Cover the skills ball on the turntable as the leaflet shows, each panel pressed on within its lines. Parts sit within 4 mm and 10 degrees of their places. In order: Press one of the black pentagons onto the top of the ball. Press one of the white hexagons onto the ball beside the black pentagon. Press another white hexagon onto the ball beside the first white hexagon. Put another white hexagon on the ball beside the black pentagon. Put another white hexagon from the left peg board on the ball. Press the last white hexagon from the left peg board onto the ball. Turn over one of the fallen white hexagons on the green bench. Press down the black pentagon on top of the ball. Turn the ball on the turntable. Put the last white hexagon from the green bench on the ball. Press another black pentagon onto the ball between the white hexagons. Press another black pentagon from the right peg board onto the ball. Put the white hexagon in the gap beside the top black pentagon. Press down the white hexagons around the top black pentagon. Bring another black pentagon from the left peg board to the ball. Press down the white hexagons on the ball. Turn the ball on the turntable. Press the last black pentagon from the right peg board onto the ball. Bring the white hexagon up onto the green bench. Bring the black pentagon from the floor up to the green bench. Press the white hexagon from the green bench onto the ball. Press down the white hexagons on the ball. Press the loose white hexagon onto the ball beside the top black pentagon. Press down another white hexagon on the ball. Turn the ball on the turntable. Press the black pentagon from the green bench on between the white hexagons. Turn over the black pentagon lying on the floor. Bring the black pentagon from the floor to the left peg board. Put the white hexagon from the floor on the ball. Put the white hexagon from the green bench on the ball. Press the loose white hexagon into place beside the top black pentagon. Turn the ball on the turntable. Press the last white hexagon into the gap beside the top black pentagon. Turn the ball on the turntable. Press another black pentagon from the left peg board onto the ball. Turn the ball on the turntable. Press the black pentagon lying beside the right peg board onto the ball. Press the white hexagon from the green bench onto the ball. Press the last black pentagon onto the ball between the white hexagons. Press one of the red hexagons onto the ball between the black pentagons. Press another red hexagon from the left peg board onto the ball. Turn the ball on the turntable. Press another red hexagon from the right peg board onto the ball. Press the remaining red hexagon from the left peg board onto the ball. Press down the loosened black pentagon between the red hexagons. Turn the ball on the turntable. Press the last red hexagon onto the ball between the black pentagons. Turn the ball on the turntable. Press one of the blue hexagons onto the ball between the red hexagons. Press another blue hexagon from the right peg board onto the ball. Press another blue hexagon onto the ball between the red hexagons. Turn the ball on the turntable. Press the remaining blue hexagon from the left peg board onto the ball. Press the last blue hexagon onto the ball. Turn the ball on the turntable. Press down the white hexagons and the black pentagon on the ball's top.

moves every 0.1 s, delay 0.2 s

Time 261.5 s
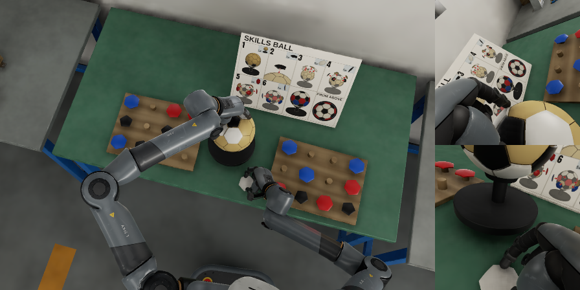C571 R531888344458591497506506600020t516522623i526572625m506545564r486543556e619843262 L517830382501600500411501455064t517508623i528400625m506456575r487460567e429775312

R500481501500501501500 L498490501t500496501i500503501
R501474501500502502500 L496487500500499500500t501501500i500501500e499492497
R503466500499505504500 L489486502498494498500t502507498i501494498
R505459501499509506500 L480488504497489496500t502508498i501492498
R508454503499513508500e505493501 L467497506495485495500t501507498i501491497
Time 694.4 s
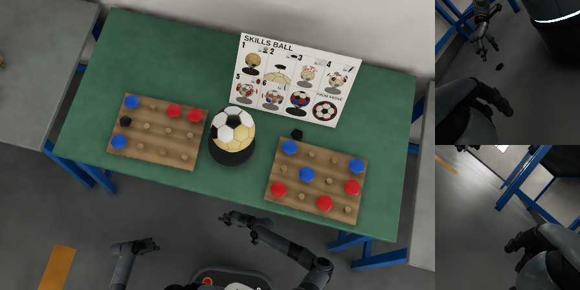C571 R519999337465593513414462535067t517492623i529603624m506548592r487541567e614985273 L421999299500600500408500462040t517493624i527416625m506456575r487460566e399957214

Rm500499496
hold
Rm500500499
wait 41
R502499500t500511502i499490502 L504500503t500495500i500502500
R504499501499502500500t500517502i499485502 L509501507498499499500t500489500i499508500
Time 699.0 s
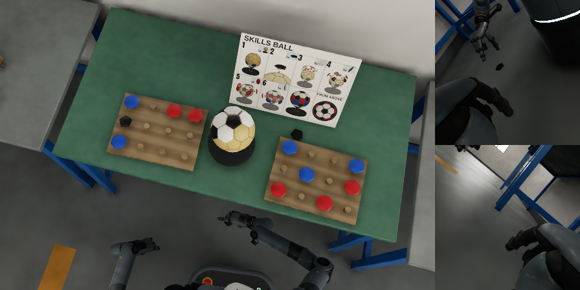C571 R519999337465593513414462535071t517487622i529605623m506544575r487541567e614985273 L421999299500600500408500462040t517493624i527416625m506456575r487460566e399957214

R506499501498504500500t500517501i499485501 L516502512497498499500t500488500i499510500
R508497501497506501500t500513500i499489500 L523503516496497499500t500490500i499511499
R510496500496508501500t500512500i499490500 L532504521495497498500t500493500
R513495500495510502500t500510500i499489500 L538506525495496498500t500503500
R523493502493514502500t500508500i499489500 L543507529495496498500t500502500i500503500m500500499r500500499
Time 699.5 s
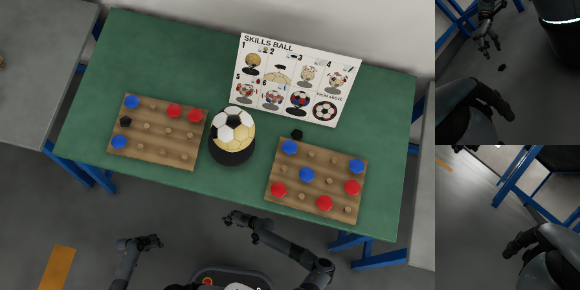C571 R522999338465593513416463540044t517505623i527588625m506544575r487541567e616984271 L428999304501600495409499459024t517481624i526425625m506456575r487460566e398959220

R532490503492518503500t500503500i500496500 L546507531495496497500t500498500m500500501r500500501
R539488503491521503500t500501500i500496500 L547508532496496498500t500497500i500501500m500500499r500500499
R544487504490521502500t500501500 L549509531496496498500m500500501r500500501
R547487504490520502500t500503500 L549510530496497498500t500498500i500501500m500500499
R547487504491520503500t500502500i500496499 L549511530496497498500i500502500m500500499r500500499
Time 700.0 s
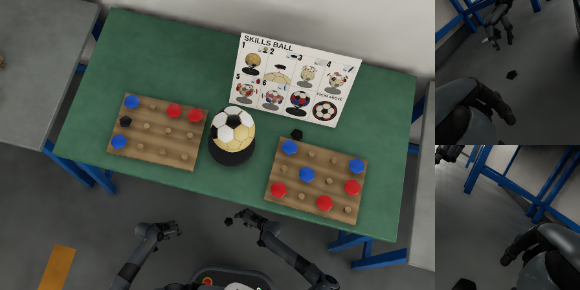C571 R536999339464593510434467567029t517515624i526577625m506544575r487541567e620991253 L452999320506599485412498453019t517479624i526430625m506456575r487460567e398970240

R548488504491520503500t500508499i499491498m500500498r500500498 L550512529497496497500t500498500i500501500m500500499r500500499
R547489505490520503500t500501500i500499500m500500501r500499500 L550513528497496498500i500499500m500500501r500500501
R545490505490520503500i500503501m500500501 L549515527496497498500r500500501
R542493504491520502500m500500501r500500501 L549517526496497498500
R538496504491520502500 L550519524495496498500
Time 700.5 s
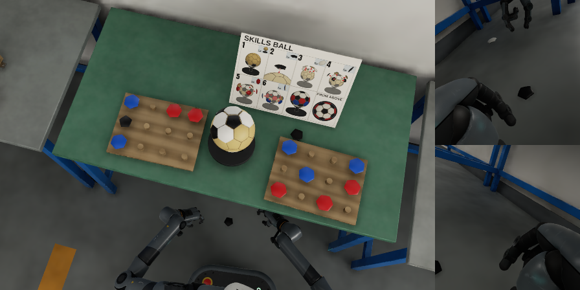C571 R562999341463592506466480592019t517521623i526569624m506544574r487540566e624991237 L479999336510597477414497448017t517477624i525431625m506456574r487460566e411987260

R532499504490520503500 L549521521495496497500
R524503503491518502500 L543523516496496497500
R517505502493516501500 L536524510496496498500
R509507502494513501500 L528524503496496498500
R504508501495510501500 L520522498497497498500
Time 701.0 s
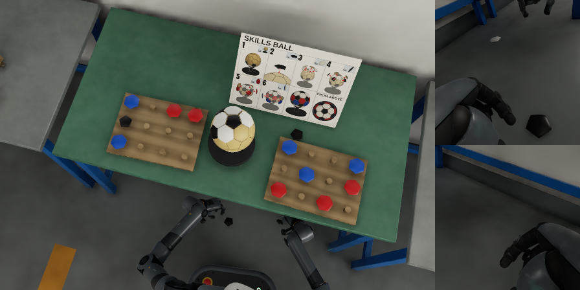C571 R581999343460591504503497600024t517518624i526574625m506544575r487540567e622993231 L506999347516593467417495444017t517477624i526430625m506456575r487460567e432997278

R501509501497507501500 L512517496
R499509501498504500500 L506511496500499500500
R498506500 L502506497
R499502500500500500500
hold
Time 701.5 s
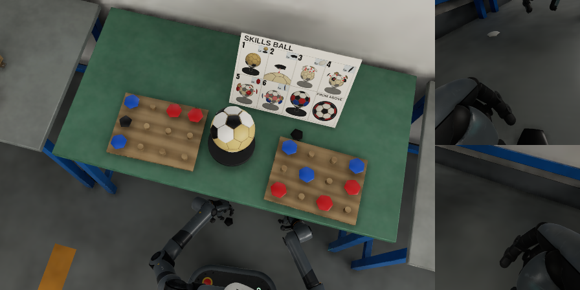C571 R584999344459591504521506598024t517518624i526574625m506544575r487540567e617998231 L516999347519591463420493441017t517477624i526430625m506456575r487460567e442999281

hold
L502502496
L505504492
L506505491
L506505492
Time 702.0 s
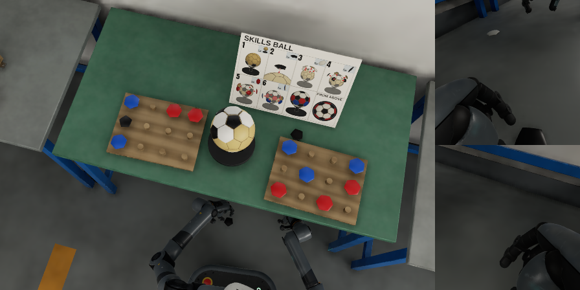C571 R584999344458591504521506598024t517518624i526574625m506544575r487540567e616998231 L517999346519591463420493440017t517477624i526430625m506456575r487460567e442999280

L505505492
L504505493
L502505496
L500505499
L500503500
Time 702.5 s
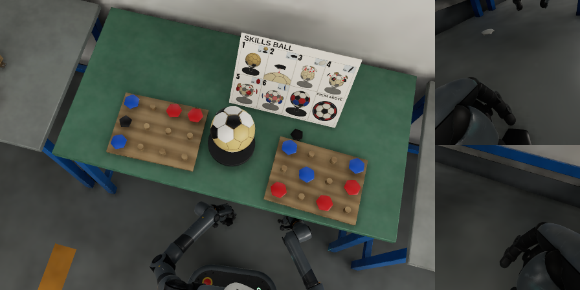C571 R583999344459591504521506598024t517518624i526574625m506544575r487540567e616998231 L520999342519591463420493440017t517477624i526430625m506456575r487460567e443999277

hold
hold
hold
L500501500
hold
L500502500
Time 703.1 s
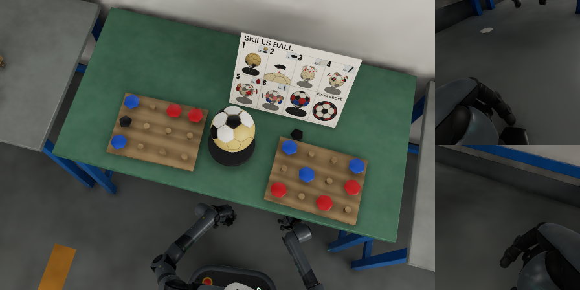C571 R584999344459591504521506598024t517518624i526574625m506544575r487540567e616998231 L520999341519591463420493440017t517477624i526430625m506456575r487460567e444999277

hold
L500502500
hold
L500502500
L500502500
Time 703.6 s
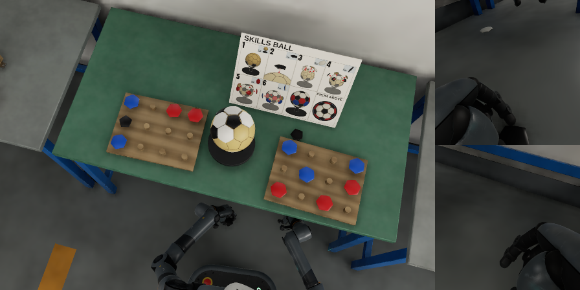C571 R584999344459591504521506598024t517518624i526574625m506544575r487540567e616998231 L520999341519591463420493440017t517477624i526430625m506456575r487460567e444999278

L500502500
hold
L500500500
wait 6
L500502500t500500499
L500503500t500497499i500502500
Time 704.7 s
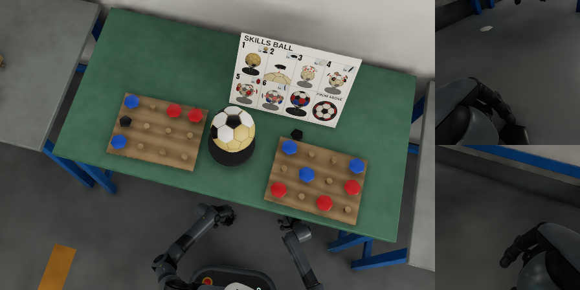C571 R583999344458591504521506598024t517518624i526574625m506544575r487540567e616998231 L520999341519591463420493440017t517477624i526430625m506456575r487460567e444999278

Lt500496500i500504500
hold
Li500504500
Lt500493498i499507498m500500499r500500499
Lt501485496i499514496m500500497r500500497
Lt501479494i498518494
Lt501482495m500500497r500500497
Lm500500497r500500497
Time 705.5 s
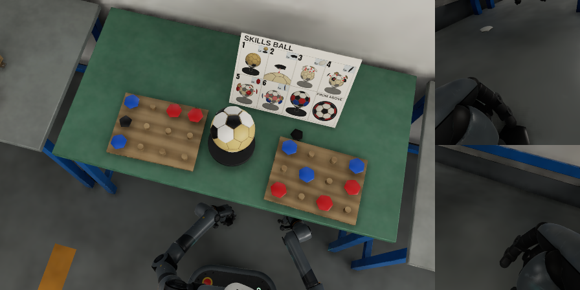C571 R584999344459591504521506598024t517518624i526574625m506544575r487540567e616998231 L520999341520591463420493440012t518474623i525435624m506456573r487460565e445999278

Lm500500497r500500497
Lm500500497r500500497
hold
L499501499m500500497r500500497
L499499499
L499497500
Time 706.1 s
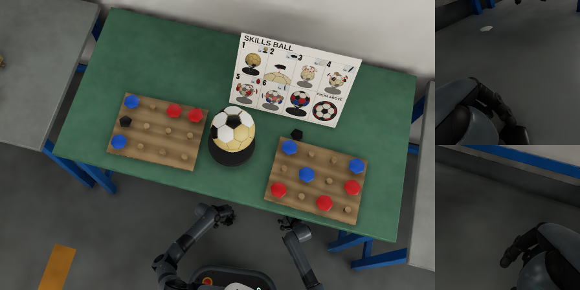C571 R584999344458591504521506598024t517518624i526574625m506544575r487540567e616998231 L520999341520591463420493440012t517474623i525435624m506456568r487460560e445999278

L500495500m500500497r500499499
L500494500
L499493500t503489498i499511497m500499498r500499499
L499490500t502493499i499507498m500499499r500499499
L498488499r500499499
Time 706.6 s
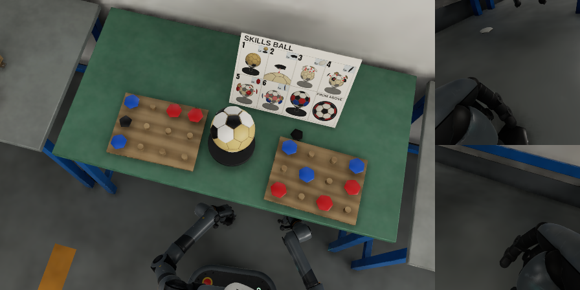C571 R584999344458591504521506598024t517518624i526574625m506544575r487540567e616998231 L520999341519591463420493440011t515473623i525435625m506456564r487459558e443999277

L496486497500501500500r500499499
L493484496
L491482495500502500500
L488480494500503500500
L485479493499504500500t502492498i499508498
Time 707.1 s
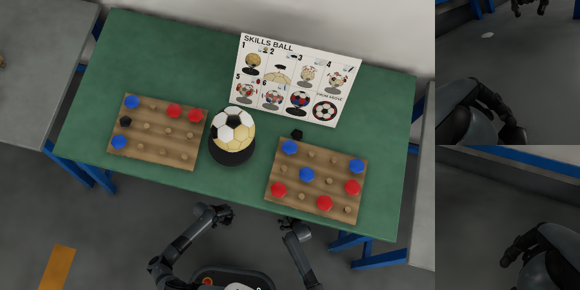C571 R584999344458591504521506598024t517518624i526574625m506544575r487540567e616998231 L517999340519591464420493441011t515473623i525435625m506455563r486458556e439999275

L483480491499504500500t502490498i499509497
L482480490500504499500t502488497i499511496
L480481489500503500500t503487497i499513496
L479482489499503500500t503485496i499515495
L479484489499504500500t504483495i499516494
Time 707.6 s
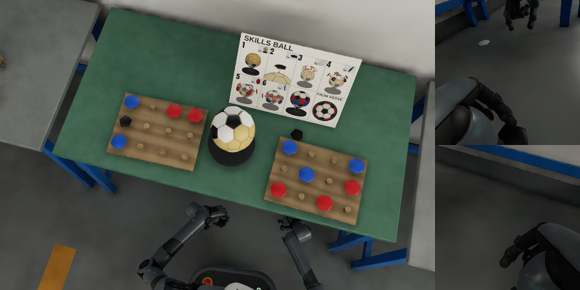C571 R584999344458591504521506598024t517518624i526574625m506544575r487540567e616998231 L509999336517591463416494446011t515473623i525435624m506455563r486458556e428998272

L479485488499504500500t503483495
L478485488499503500500
L477486488499503500500
L478487487499503500500
L477487487500503500500
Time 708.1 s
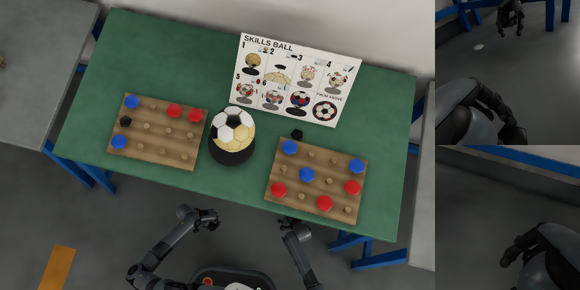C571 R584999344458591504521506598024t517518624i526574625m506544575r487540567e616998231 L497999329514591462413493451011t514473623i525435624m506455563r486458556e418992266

L477488487500503500500
L477489486499504500500
L476491485499504500500
L476492485499503500500
L477492485499503500500
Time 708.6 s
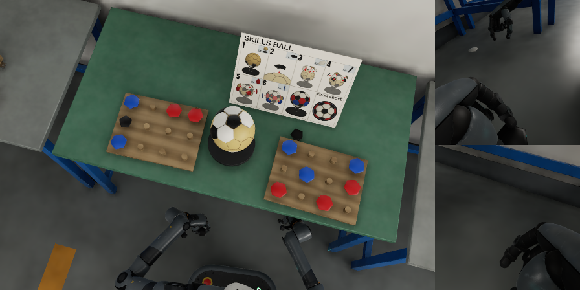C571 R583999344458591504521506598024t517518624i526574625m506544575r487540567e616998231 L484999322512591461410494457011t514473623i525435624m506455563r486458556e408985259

L476494484500504500500
L476496484500505500500t504485496i499515495
L478499484499505500500t504483495i499516494
L480502483499504500500
L483505484499504500500t504489498i499511497
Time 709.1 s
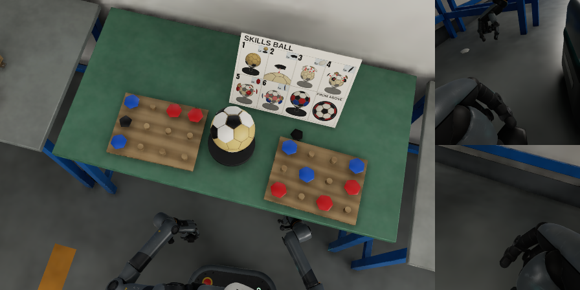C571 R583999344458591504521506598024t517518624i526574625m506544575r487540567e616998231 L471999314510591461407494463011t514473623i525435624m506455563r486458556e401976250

L487508487499504501500t503494499i499506499
L492510490500503501500
L496510492500502500500
L498508495
L499506496
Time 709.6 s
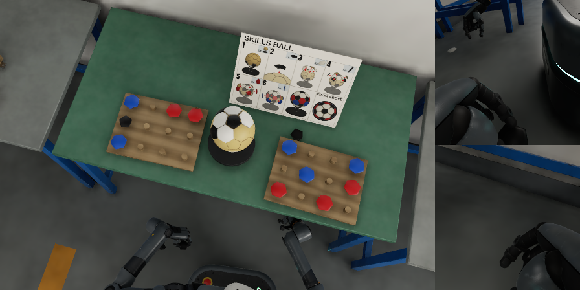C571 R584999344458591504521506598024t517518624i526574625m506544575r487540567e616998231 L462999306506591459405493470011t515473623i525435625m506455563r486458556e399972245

L500503498
hold
hold
B504500500
B515500500
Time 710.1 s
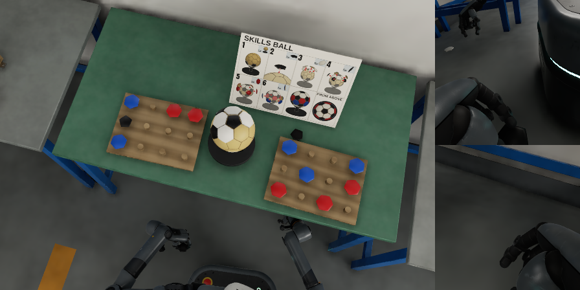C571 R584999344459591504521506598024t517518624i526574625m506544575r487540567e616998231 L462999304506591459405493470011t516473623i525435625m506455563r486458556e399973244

B530500499
B543500497
B552500496
B556499496
B554499497
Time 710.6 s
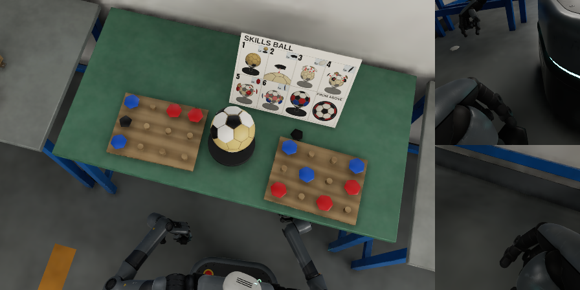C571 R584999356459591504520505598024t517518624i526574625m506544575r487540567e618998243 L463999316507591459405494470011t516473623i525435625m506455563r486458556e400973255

B547499499
B536500501
B522500501
hold
hold
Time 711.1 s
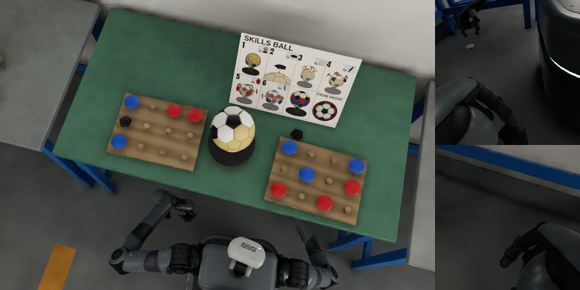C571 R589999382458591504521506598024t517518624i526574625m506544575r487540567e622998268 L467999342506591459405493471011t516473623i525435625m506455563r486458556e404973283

hold
hold
R505501502500501500500 B500500500
R511502504
R519503507500502500500
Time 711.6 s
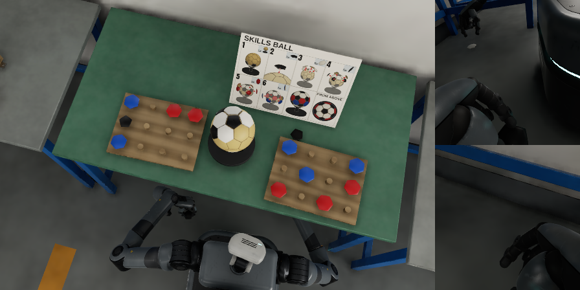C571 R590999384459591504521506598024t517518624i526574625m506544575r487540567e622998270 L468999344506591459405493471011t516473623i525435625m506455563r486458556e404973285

R527504510500504500500
R536507512500504500500
R542510515500504500500
R547513519500504500500
R550516520500505500500
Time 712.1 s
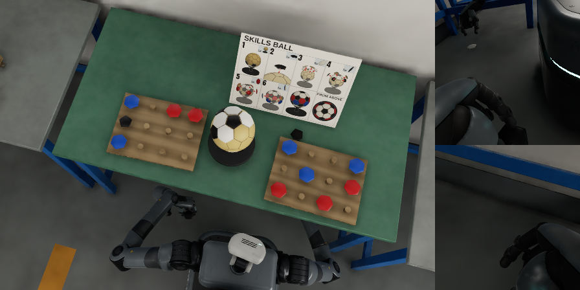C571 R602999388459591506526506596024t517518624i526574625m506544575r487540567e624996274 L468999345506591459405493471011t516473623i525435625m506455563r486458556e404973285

R545518519501505500500
R537520518501504499500
R525521515500504499500
R515520512500504500500
R505517507500503500500
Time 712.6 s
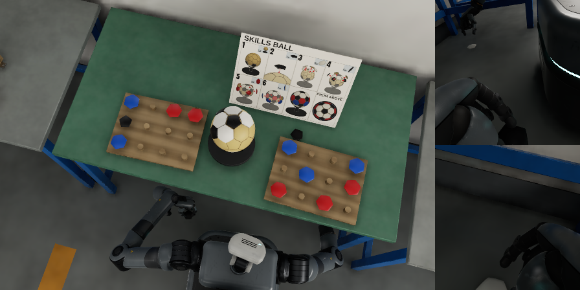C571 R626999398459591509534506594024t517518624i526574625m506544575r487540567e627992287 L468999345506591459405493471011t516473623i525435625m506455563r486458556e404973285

R498513504
hold
R499502501
hold
hold
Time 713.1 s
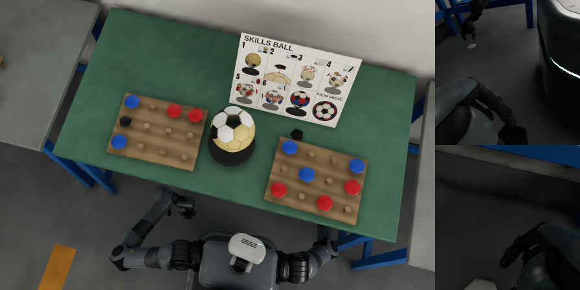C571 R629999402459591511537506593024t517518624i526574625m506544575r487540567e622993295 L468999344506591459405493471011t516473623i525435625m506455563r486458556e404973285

R495503498
R490506497500501499500
R489507497
R490507497
R491507497
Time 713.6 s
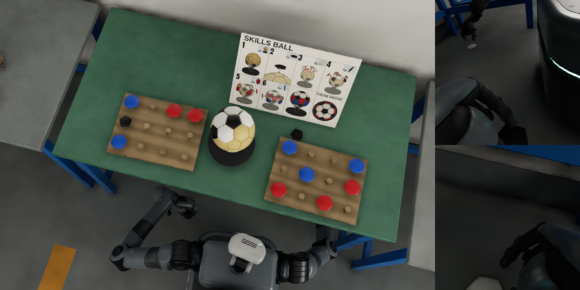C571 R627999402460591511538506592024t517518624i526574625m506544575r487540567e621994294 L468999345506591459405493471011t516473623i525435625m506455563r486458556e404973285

R492507498
R495506499
R499506499
hold
hold
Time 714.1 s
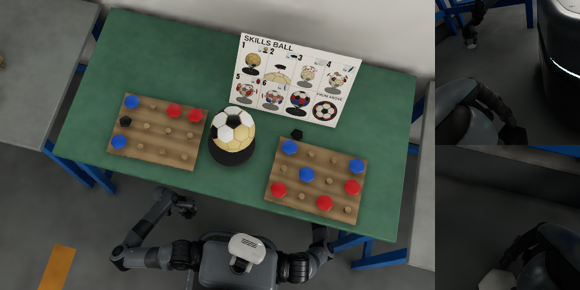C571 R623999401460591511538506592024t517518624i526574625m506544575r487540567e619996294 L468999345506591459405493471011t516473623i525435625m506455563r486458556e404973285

hold
R500500500
R500501500
R500502500
R500502500
R500502500
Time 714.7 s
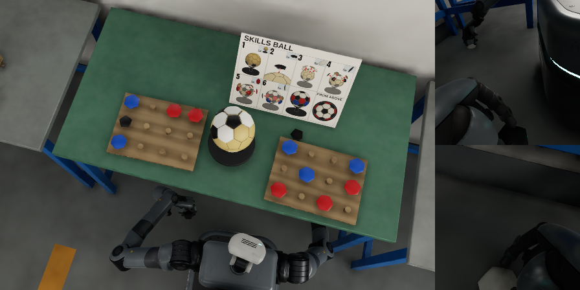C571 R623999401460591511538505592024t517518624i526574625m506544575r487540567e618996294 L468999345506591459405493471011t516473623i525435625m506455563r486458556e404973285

hold
R500501500
R500502501
hold
R500502500
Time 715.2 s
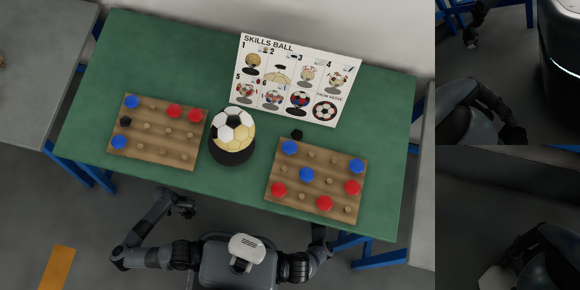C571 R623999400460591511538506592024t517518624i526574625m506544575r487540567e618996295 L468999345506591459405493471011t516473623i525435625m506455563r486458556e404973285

hold
R500500500
hold
Rt499500500
hold
Ri500501499
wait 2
R500501499
R500502499t500501500i500501501
R500503500t500505500i500496501
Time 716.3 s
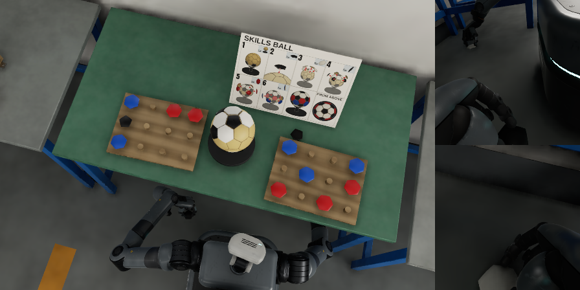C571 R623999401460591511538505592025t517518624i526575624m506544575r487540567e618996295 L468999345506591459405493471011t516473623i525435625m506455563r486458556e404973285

hold
Rt500501500i500498500
Rt500509498i499492498m500500499r500500499
Rt501516497i499485496m500500497r500500497
Rt501521496i498481495
Rm500500497r500500497
Rt501519496m500500497r500500497
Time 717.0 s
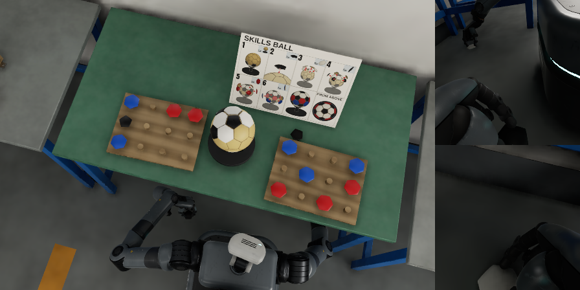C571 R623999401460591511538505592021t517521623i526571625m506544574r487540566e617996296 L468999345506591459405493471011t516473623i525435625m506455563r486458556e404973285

Rm500500497r500500497
Rt501518496i499484496m500500497r500500497
Rt501516496i499485496m500500497r500500497
R499501499i499486496m500500497
R499500499t501515497m500500497r500501498
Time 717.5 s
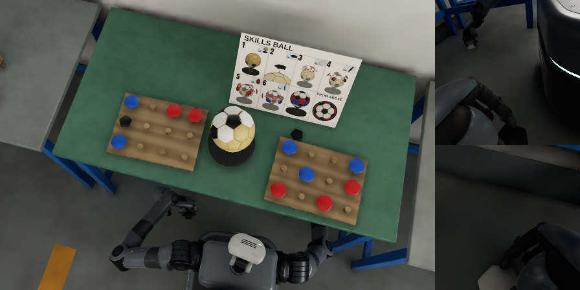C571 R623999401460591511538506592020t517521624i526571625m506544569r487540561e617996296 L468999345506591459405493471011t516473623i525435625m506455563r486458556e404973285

R500496499m500500497r500501498
R500490499
R498483496500498500500t501510498i499491498m500501498r500501499
R496477492500496500500t502506499i500495499
R492473485500493501500t502507499i500494499r500501500
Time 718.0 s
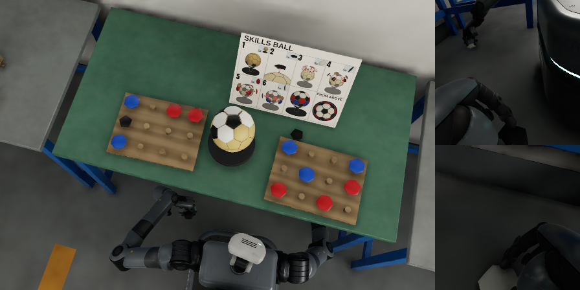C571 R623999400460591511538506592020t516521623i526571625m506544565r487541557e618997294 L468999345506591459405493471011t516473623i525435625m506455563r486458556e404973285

R488470476500488501500t502508499i500492499
R483470467500486500500t501511498i499490498
R479471459500485500500t501513498i499488497
R477475454500485501500r500500499
R476479452500485501500
